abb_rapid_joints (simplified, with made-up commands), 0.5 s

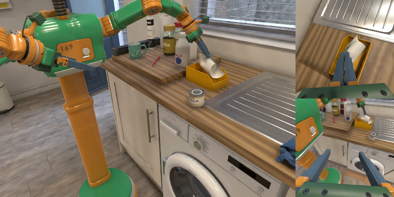R joints 74 45 -48 93 -47 90 -48, 313 -42 256, -31 80 -51, 95 31 -10, 80. L joints 118 22 102 92 100 58 -100, 308 557 140, 42 37 -83, 43 -89 -18, 2. Torso joints 860. Camera 917 -198 457, -73 47 -50, 57 82 -7
T_ROB_R: MoveAbsJ [74.1,45.1,-48.5,93.4,-47.3,90.2,-48.0], v10, fine, tool0;
T_ROB_R: g_MoveTo 80.0;
T_ROB_L: MoveAbsJ [117.7,21.6,101.5,92.4,99.6,58.5,-100.0], v10, fine, tool0;
T_ROB_L: g_MoveTo 1.8;
Set_torso [860.2];

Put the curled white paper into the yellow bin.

T_ROB_R: MoveAbsJ [74.2,45.1,-48.4,93.4,-47.2,90.3,-47.9], v10, fine, tool0;
T_ROB_L: MoveAbsJ [112.1,25.0,111.8,99.3,115.8,51.4,-107.5], v150, fine, tool0;
T_ROB_L: g_MoveTo 4.9;
Set_torso [859.1];
